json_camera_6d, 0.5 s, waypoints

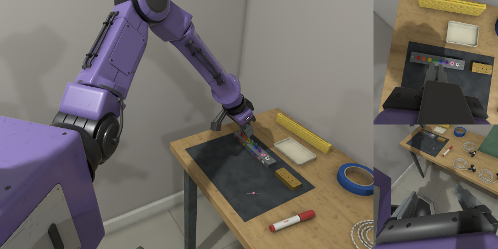R -26 227 355, 33 23 92, 92 13 -36, 94. L 199 21 988, 43 59 69, 47 51 -72, 9. Base. Camera 1412, 0 -82 -58
{"right": {"position": [-0.026, 0.227, 0.355], "rotation": [0.203, -0.965, 0.166, 0.924, 0.132, -0.360], "gripper": 0.094}, "left": {"position": [0.199, 0.021, 0.988], "rotation": [0.774, -0.630, 0.056, 0.466, 0.508, -0.725], "gripper": 0.009}, "base": [0.000, 0.000, 0.000]}

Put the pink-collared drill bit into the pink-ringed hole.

{"right": {"position": [-0.027, 0.227, 0.354], "rotation": [0.202, -0.965, 0.166, 0.923, 0.131, -0.361], "gripper": 0.094}, "left": {"position": [0.191, 0.051, 0.930], "rotation": [0.902, -0.406, 0.145, 0.379, 0.586, -0.717], "gripper": 0.024}, "base": [0.000, 0.000, 0.000]}
